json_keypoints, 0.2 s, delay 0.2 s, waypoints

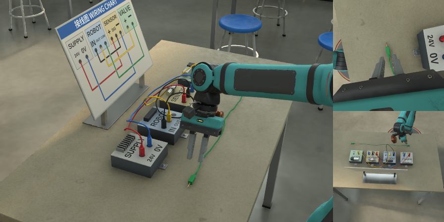R 391 -21 71, -3 41 -91, 100 7 0, 22. Camera 40 865 835, 38 -75 -54, -89 -45 1
{"arm": {"points": [394.0, -70.3, 180.3, 370.1, -22.3, 71.0, 411.8, -19.5, 71.0]}}

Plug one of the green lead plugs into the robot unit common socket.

{"arm": {"points": [392.0, -67.9, 167.8, 368.0, -19.8, 58.5, 409.7, -17.1, 58.6]}}
